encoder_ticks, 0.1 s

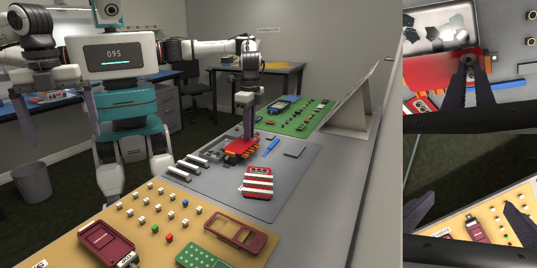R joints 104 26 -91 79 -78 98 -126, 519 -133 191, 0 0 -100, 0 100 0, 128. L joints 96 76 -101 103 90 -85 62, 419 420 56, 1 1 -100, -58 81 0, 14. Torso joints 311. Camera 1133 40 417, -88 25 -40, 29 96 -5
3236,2341,1012,2942,1158,3159,609,128,3139,2913,903,3219,3071,1083,2756,14,311

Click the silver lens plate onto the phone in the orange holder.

3236,2330,1011,2925,1158,3163,603,128,3114,2905,886,3206,3064,1117,2753,14,310
